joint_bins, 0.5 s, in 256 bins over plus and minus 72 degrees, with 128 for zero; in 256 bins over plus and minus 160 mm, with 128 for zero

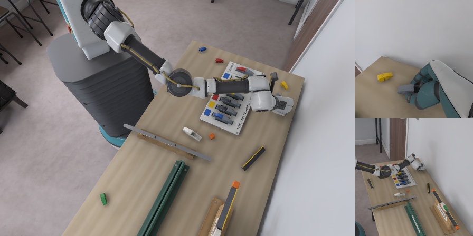R joints 40 52 48 65 -45 24, 569 -671 17, 49 39 -77, 63 -78 0, 10, tips 15 28 124, 16 63 126, 6 43 74, -9 40 66, -22 39 59. Torso joints 241. Base. Camera -62 -857 825, 21 40 -89, 85 -53 -4

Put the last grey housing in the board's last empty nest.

127 129 131 128 127 131 0 129 137 126 129 121 125 128 128 124 128 128 124 129 128 126 128 128 128 128
